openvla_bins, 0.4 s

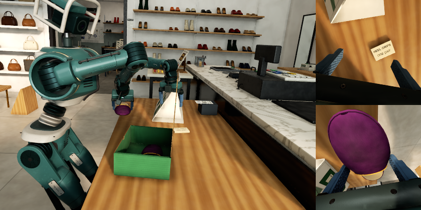R -194 13 1347, -11 66 74, -99 -2 -13, 86. L 73 -11 1326, 4 92 39, 90 14 -42, 104. Base. Camera 484, 5 -96 -26

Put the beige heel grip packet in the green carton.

128 128 128 128 128 128 190 158 178 120 137 29 104 242 128 128 128
